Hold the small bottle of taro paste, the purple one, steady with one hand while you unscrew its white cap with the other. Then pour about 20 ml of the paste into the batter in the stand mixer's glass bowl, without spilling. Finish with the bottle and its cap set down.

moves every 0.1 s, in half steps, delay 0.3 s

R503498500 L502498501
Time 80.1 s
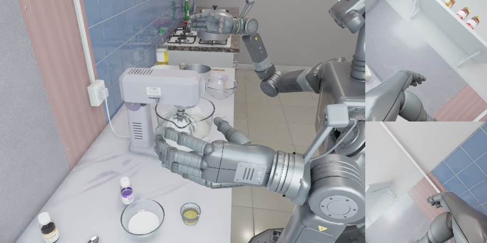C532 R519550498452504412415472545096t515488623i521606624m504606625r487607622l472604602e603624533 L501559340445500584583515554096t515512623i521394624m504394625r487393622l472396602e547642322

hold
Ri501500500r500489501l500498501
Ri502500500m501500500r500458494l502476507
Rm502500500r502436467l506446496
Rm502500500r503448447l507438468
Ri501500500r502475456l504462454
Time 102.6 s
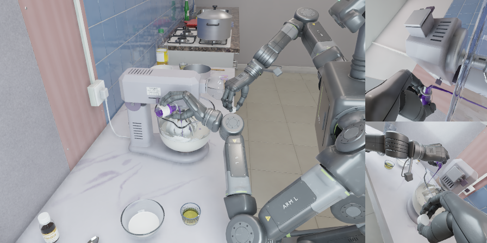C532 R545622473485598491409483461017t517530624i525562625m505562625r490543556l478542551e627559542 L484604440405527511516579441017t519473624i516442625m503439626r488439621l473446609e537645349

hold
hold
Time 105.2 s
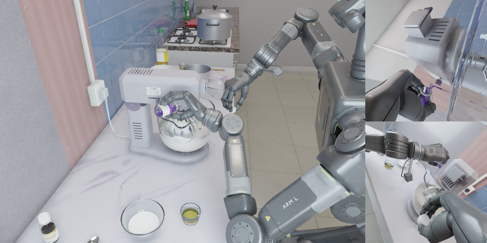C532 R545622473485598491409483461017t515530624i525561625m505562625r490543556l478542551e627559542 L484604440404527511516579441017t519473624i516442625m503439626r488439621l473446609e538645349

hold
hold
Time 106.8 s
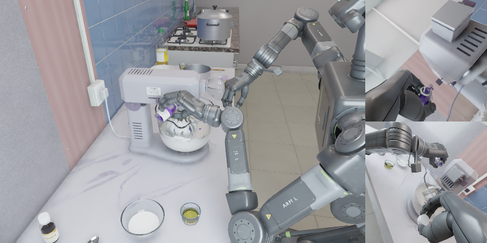C532 R545622473485598491409483461017t516530624i525561625m506562625r490543556l478542551e627559542 L484605440416550522541584465017t519473624i516442625m503439626r488439621l473446609e540648356

R488512539500526493500e503530510 L483492440518502479500
R486514542500528493500i497487495m499489495e501530508 L478500423521504476500
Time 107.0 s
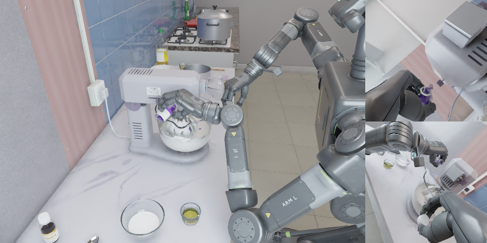C532 R545622474485599491409483463017t516530624i525561625m506562625r490543556l478542551e627559542 L484605440420554526547584471017t519473624i516442625m503439626r488439621l473446609e541649359

R485516544502528491500e498528509 L478508426525504474500
R482518547502528491500e495524506 L480518440527502470500
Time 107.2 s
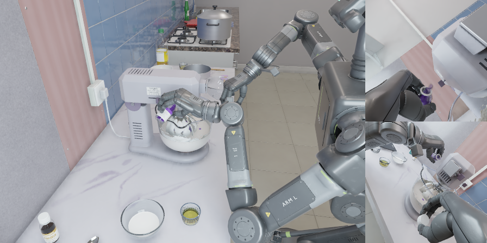C532 R544623477487599491406485469017t516530624i525561625m506562625r490543556l478542551e628562543 L484604439424557530552582477017t519473624i516442625m503439626r488439621l473446609e540648358

R480520550502530494500e489526504 L480528453526502469500
R477522548502530494500e486520505 L480538463526502469500
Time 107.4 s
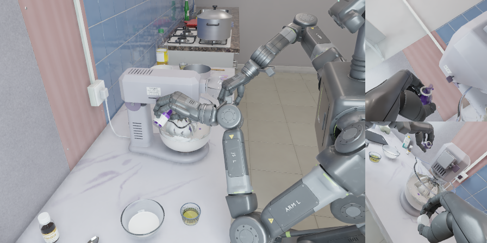C532 R543625481489599493403487478017t516530624i524561625m506562625r490543556l478542551e628565544 L481604431429561535559579481017t519473624i516442625m503439626r488439621l473446609e540648352

R476526549502530494500e482510501 L483540470526502472500
R473536550503528492500e471508498 L485550476526502472500
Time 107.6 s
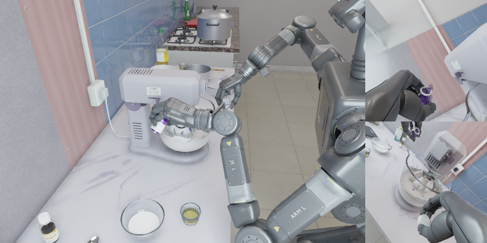C532 R541627486491599494401491488017t516530624i524561625m505562625r490543556l478542551e627567544 L479606425436564542567574488017t519473624i516442625m503439626r488439621l473446609e542649348

R471542548503528492500e472512501 L486552482526502472500
R471552546503526492500t502523491e464524501 L486562489526504469500
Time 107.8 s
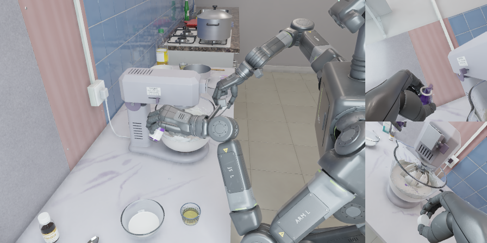C532 R539630491493600495400493499017t516530624i524561625m505562625r490543556l478542551e626570545 L478610422444567548574567494017t519473624i516442625m503439626r488439621l473446609e545650345

R472564541504524495500 L488570496526504469500
R475564534502518497500 L489574502526504472500
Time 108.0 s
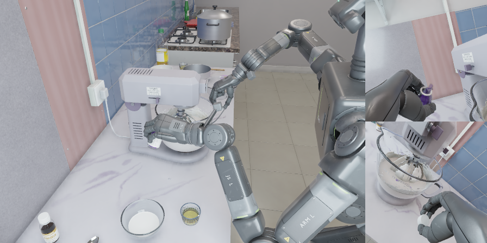C532 R536633497495600497400495509017t516530624i524561625m505562625r490543556l478542551e624571545 L476615419451567555580560499017t519473624i516442625m503439626r488439621l473446609e548652343

R482566524502514497500 L492584504526502472500
R489560514501510498500 L494586505522502474500
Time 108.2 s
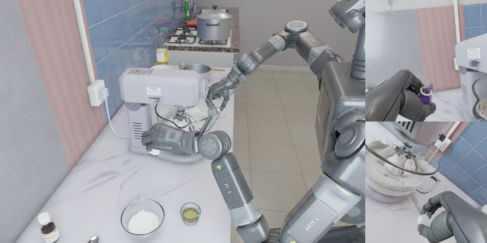C532 R533640503498600498402499520017t516530624i524561625m505562625r490543556l478542551e619574545 L475623419461567564588548504017t519473624i516442625m503439626r488439621l473446609e553655341

R494556508 L494586508520502477500
R498546503502502501500 L495576506515502484500
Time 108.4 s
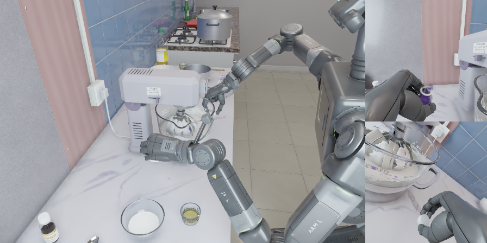C532 R530647506499600499403500526017t515530624i524561625m505562625r490543556l478542551e615576545 L474631419468564570592538506017t519473624i516442625m503439626r488439621l473446609e557658341

R499538502 L499564504510500490500
R500528500 L502546501504500495500
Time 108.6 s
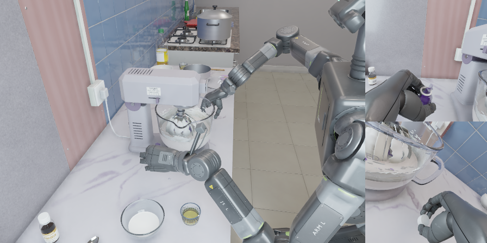C532 R529654508500600499404500529017t515530624i524561625m505562625r490543556l478542551e613579545 L473640420475561575595529508017t519473624i516442625m503439626r488439621l473446609e561660342

R501520498t501523492 L502532501502500497500
R501508498 L501516498
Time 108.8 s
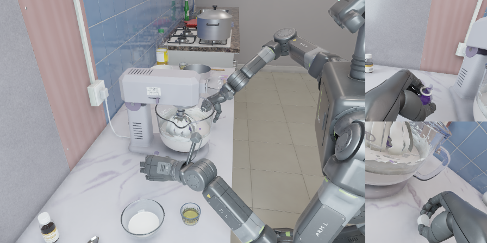C532 R528658508500600499404500529017t515530624i524561625m505562625r490543556l478542551e612580544 L473646421478559578597524509017t519473624i516442625m503439626r488439621l473446609e562660342

hold
R501498498
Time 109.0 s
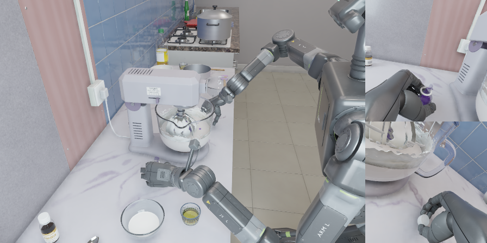C532 R528662508500600500404500529017t515530624i524561625m505562625r490543556l478542551e611582544 L473653422479558579597522509017t519473624i516442625m503439626r488439621l473446609e565662342

hold
hold
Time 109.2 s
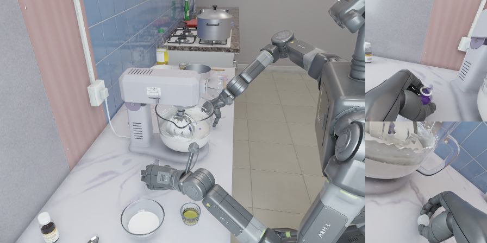C532 R528662508500600500404500529017t515530624i524561625m505562625r490543556l478542551e611582544 L473654422480557579597521510017t519473624i516442625m503439626r488439621l473446609e565662342

hold
hold
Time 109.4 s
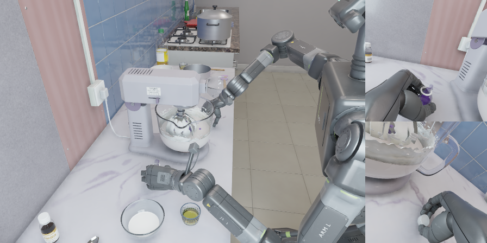C532 R528662508500600500404500529017t514530624i524561625m505562625r490543556l478542551e611582544 L473654422479557579597522510017t519473624i516442625m503439626r488439621l473446609e565662342

hold
hold
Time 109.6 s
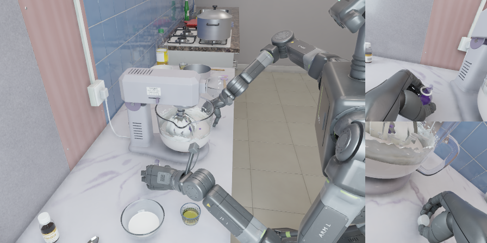C532 R528662508500600500404500529017t514529624i524561625m505562625r490543556l478542551e611582544 L473654422479557579597522510017t519473624i516442625m503439626r488439621l473446609e565662342

hold
hold
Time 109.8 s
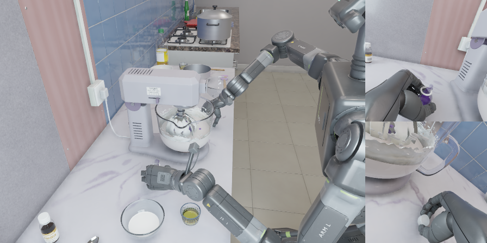C532 R528662508500600500404500529017t514529624i524561625m505562625r490543556l478542551e611582544 L473654422479557579597522510017t519473624i516442625m503439626r488439621l473446609e565662342

hold
hold
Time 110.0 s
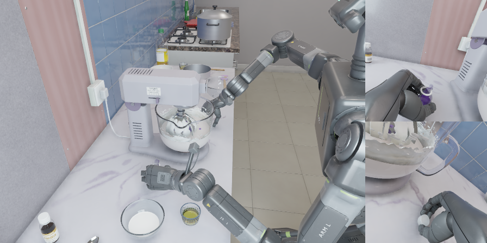C532 R528662508500600500404500529017t514529624i524561625m505562625r490543556l478542551e611582544 L473654422479558579597522510017t519473624i516442625m503439626r488439621l473446609e565662342

hold
hold
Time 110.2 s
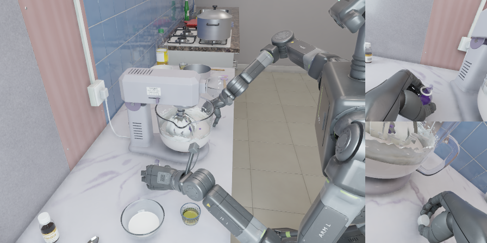C532 R528662508500600500404500529017t514529624i524561625m505562625r490543556l478542551e611582544 L473654422479558579597522510017t519473624i516442625m503439626r488439621l473446609e565662342

hold
hold
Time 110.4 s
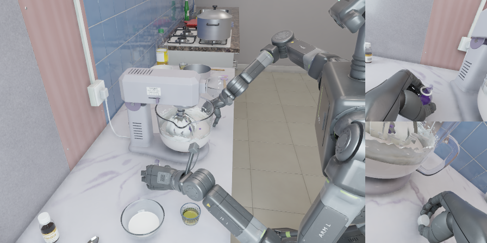C532 R528662508500600500404500529017t514529624i524561625m505562625r490543556l478542551e611582544 L473654422479558579597522510017t519473624i516442625m503439626r488439621l473446609e565662342

hold
hold
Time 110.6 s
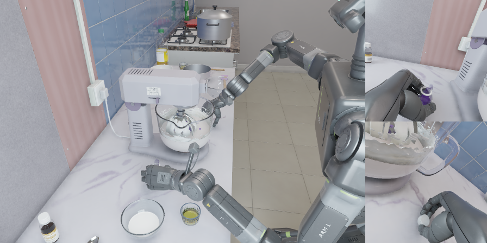C532 R528662508500600500404500529017t514529624i524561625m505562625r490543556l478542551e611582544 L473654422479558579597522510017t519473624i516442625m503439626r488439621l473446609e565662342

hold
hold
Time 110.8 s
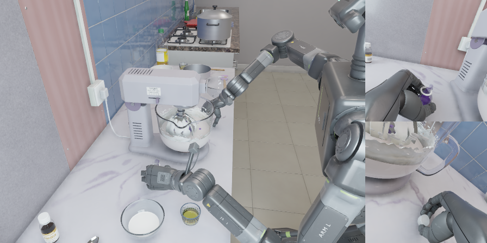C532 R528662508500600500404500529017t514529624i524561625m505562625r490543556l478542551e611582544 L473654422479558579597522510017t519473624i516442625m503439626r488439621l473446609e565662342

hold
Rt502512497i498493498m501494498 Lt500480494i503512496m501506498r500502499
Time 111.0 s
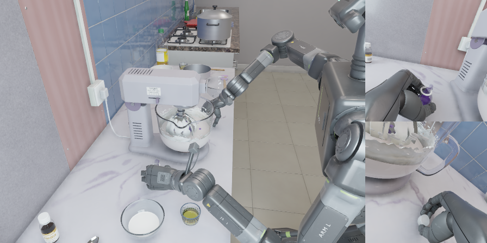C532 R528662508500600500404500529017t514529624i524561625m505562625r490543556l478542551e611582544 L473654422479558579597522510017t519473624i516442625m503439626r488439621l473446609e565662342

Rt501500500i500499500m500499500 Lt499500500i500501500m500501500r500501500
Rt500499500i500501500m500501500 Lt500501500i499499500m500499500r500499500l500499500
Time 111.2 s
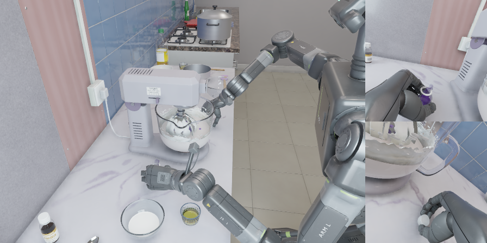C532 R528662508500600500404500529017t514529624i524561625m505562625r490543556l478542551e611582544 L473654422479558579597522510017t519473624i516442625m503439626r488439621l473446609e565662342

Rt500499500i500502500m499502500 Lt499501500i499499500m500498500r500498500l500498500
Rt500499500i500502500m500503500 Lt500500499i499498499m500498499r500497500l500497500
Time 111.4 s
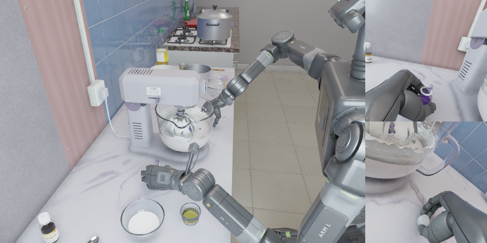C532 R528662508500600500404500529018t514529624i524561625m506562625r490543556l478542551e611582544 L473654422479558579597522510018t519473624i516442625m504439626r487439621l473446609e565662342

Rt500498500i500503500m500503500 Lt500501500i499498500m500497500r500497500l500496500
Rt500492500i500510500m500509500r500499502l501498502 Lt498506500i500488500m500492500r500492500l500492500
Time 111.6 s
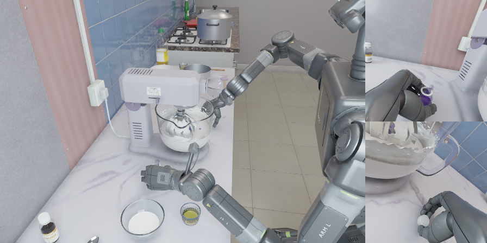C532 R528662508500600500404500529020t515527624i524562625m506563625r490543556l478542551e611582544 L473654422479558579597522510021t519476625i516440626m504438626r487439621l473446609e565662342

Rt500490500i500513500m500511500r500498506l500499503 Lt497511500i502485500m500491500r500489500l499480500
Rt500492500m501509500r500499505l501498506 Lt497514500i502484500m501488500r500488501l499479501
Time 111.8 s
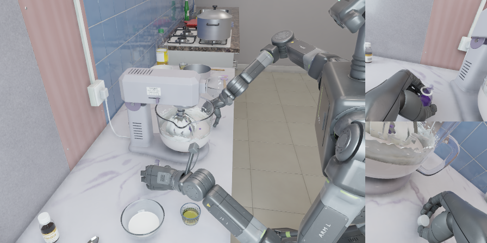C532 R528662508500600500404500529022t515527624i524563625m505564625r490543556l478542551e611582544 L473654422480558579597521510023t519476624i516439626m504437626r487437621l473444609e565662342

Rm501505500r500499503 Lt498516500i502482500m501485500r500483501l500475499
Rr500500502l500500503 Lt498511500i501485500r500485500l501485499
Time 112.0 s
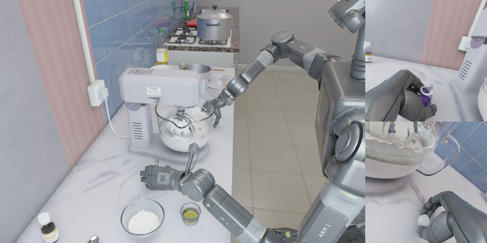C532 R528662508500600500404500529028t514524624i524566625m505567625r490543557l478541552e611582544 L473654422480558579597521510027t519477624i515436626m503434626r487434621l473441609e565662342

Rr500500502l500500502 Lt499505500i502490500m500489500r500489499
Rr500500502l500500502 Lt499501500i503496500
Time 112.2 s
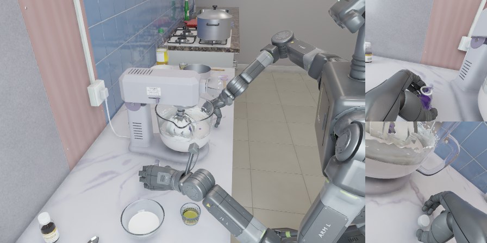C532 R528662508500600500404500529042t514518624i524575625m506575625r490541561l478540555e611582544 L473654422480558579597521510044t517486624i517425625m504427626r487426622l472426610e565662342

Rr500500502 Lm500496499r500498500l500499500
Rr500500502 Ll500498500
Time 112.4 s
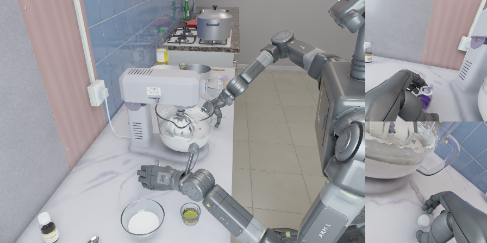C532 R528662508500600500404500529045t514517624i524577625m506577625r490541562l479539557e611582544 L473654422480558579597521510064t516495625i518415626m504417626r487415622l472413609e565662342

Ll500498499
Rr500499501
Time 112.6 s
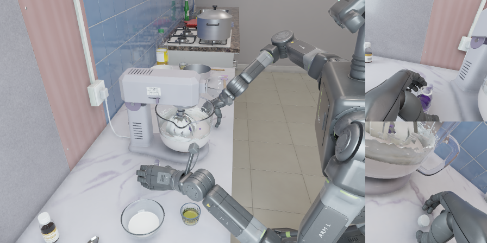C532 R528662508500600500404500529046t514516624i524577625m506577625r490541563l478539558e611582544 L473654422480558579597521510069t515496624i519411626m504412626r487411621l473411609e565662342

Rr500499501
hold
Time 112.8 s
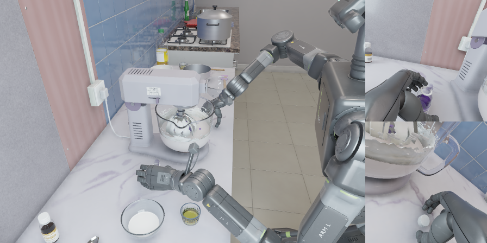C532 R528662508500600500404500529046t514516624i524577625m506577625r490541565l478539559e611582544 L473654422480558579597521510070t515496625i521411626m504411625r487410622l472410609e565662342

L503498500
hold
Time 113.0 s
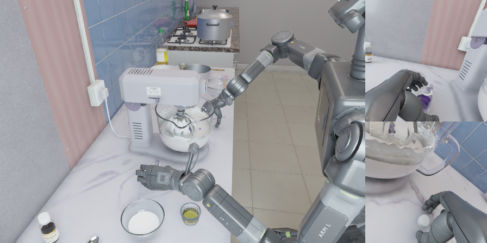C532 R528662508500600500404500529046t514516624i524577625m506577625r490541565l478539559e611582544 L473654422480558579597521510070t515496625i521411626m504411625r487410622l473412609e565662342

L506498499
L506498499
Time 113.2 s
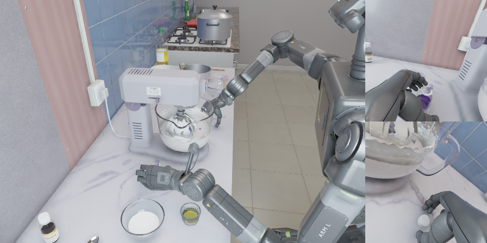C532 R528662508500600500404500529046t514516624i524577625m506577625r490540566l478539559e611582544 L473654422480558579597521510070t515496625i521411626m504411625r487410622l473412610e565662342

L506498499
R501486498e497486498 L506498499
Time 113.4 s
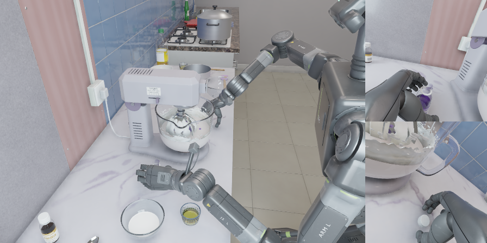C532 R528662508500600500404500529046t514516624i524577625m506577625r490540566l478539559e611582544 L473654422479558579597521510070t515496625i521411626m504411625r487410622l473412610e566662342

R502464497503502502500e507482500
R506438492508500509500e514476501 L507490490
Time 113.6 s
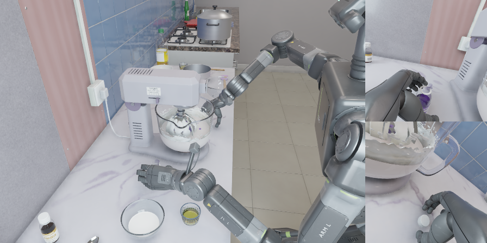C532 R528662508500600500404500529046t514516624i524577625m506577625r490540566l478539559e611582544 L474654422479558579597522510070t515496625i521411626m504411625r487410622l473412610e566662342

R512416487518500516500e523478502 L511474476e498492473
R519408482524500521500e523482502 L518456456e497488458
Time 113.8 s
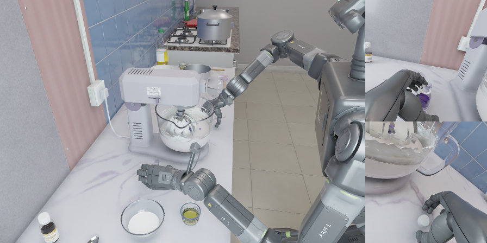C532 R528662508500600500404500530046t514516624i524577625m506577625r490540566l478539559e611581544 L474654422480558579597521510070t515496625i521411626m504411625r487410622l473412610e566662342

R521402476526500525500e519480502 L523428440e498476446
R525418474525500524500 L532422431
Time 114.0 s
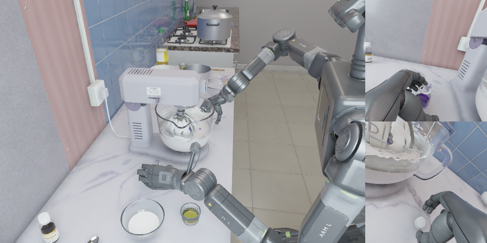C532 R529654508496600503405495529046t514516624i524577625m506577625r490540566l478539559e613578545 L475653421480558579597521510070t515496625i521411626m504411625r487410622l473412610e566662340

R522434477521500518500 L536416429
R515456484513500512500 L535426436
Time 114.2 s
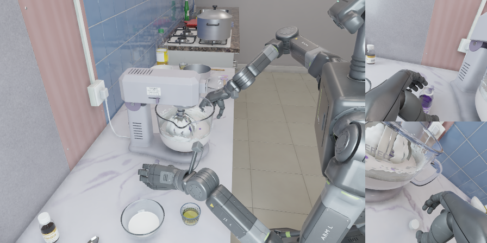C532 R530647507490599510405487529046t514516624i524577625m506577625r490540566l478539559e615577545 L476649418479558579597522510070t515496625i521411626m504411625r487410622l473412610e566661337

R507478490 L530440450
L521460468
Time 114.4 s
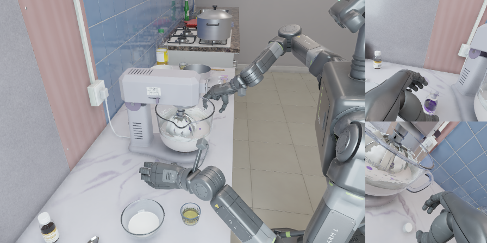C532 R532636504480596521407474527046t514516624i524577625m506577625r490540566l478539559e616575545 L480639409479557579597522510070t515496625i521411626m504411625r487410622l473412610e566657328

hold
L502496497
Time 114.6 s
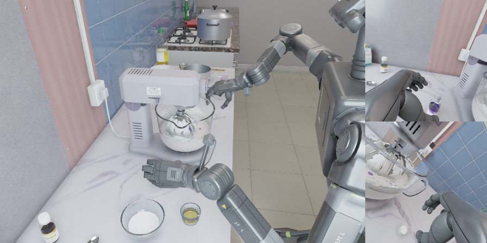C532 R534633503476594524408470526046t514516624i524577625m506577625r490540566l478539559e616574545 L483632403479558579597522510070t515496625i521411626m504411625r487410622l473412610e566655323

L500498500
hold
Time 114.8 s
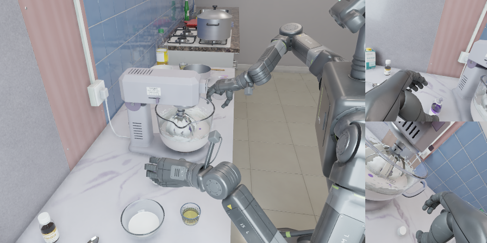C532 R534632502476594524408470526046t514516624i524577625m506577625r490540566l478539559e616574545 L485629400479558579597522510070t515496625i521411626m504411625r487410622l473412610e566654322

hold
hold
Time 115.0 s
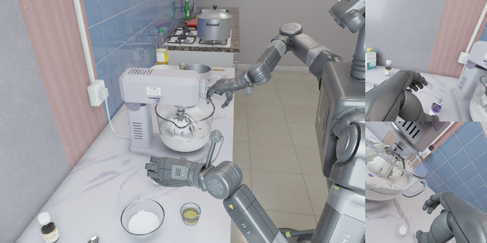C532 R534632502476594524408470526046t514516624i524577625m506577625r490540566l478539559e616574545 L485629400480558579597521510070t515496625i521411626m504411625r487410622l473412610e566654322

R500498500
R499500502 L500500500
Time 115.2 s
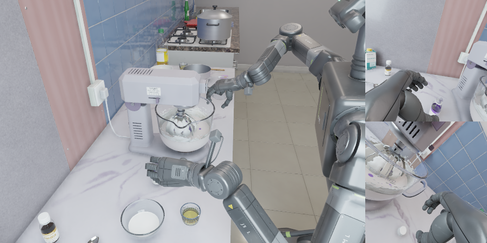C532 R534632502476594524408470526046t514516624i524577625m506577625r490540566l478539559e616574545 L485629400480558579597521510070t515496625i521411626m504411625r487410622l473412610e566654321

hold
hold
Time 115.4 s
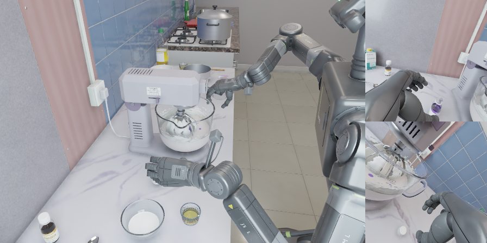C532 R534632502476594524408470526046t514516624i524577625m506577625r490540566l478539559e616574545 L485629400480558579597521510070t515496625i521411626m504411625r487410622l473412610e566654322

R503498500 L500498500
hold
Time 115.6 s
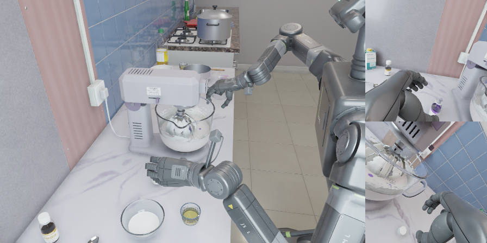C532 R533632503476594524408470526046t514516624i524577625m506577625r490540566l478539559e616574545 L485629400479558579597522510070t515496625i521411626m504411625r487410622l473412610e566654322

hold
R500498500
